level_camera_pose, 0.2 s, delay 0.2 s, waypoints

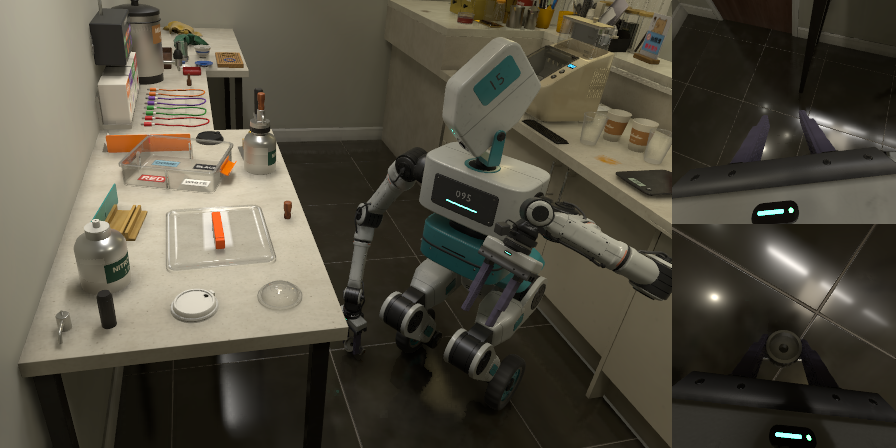R 162 1475 1598, 5 100 4, -56 0 83, 58. L 377 763 954, -39 87 -31, -63 0 78, 56. Base. Camera 1521, 4 50 86, 100 -7 0
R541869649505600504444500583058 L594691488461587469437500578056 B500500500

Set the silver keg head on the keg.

R540860649506600503444500583048 B501500500
